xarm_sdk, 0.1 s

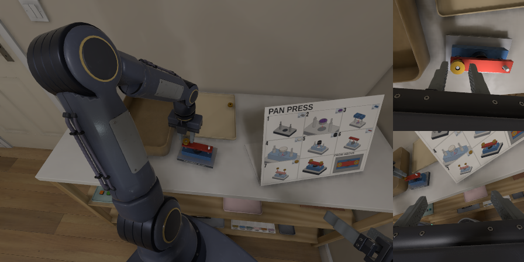R 305 -149 256, 52 56 -64, 42 -82 -38, 110. L 355 350 101, 0 0 -100, 36 -93 0, 35. Base. Head 38 51. Camera 31 47 686, 50 39 -78, 62 -79 0
right.set_servo_cartesian([305.5, -149.1, 255.6, -149.1, -41.7, 5.3])
right.set_gripper_position(850)
left.set_servo_cartesian([355.0, 349.9, 101.1, 179.9, 0.0, 21.0])
left.set_gripper_position(270)
base.move(0.0, 0.0, 0.0)
head.move(38.1, 50.8)

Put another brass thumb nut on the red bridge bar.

right.set_servo_cartesian([305.7, -149.0, 255.5, -149.1, -41.7, 5.3])
left.set_servo_cartesian([378.1, 352.0, 107.6, 177.9, 0.3, 41.5])
head.move(37.9, 50.8)
